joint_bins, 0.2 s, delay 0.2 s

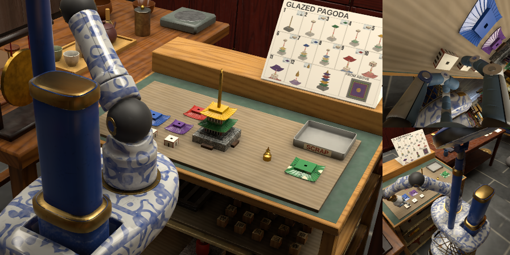R joints -68 47 -26 92 -1 64 135, 393 273 867, 1 -47 -89, 2 -88 47, 49, tips 0 16 116, 36 20 147, -36 21 147. Torso joints 523. Base. Camera -944 -722 1777, 76 42 -50, 50 -87 4

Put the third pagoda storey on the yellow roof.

128 130 129 128 129 126 129 89 128 128 128 128 128 128 128 128 128 128 128 128 128
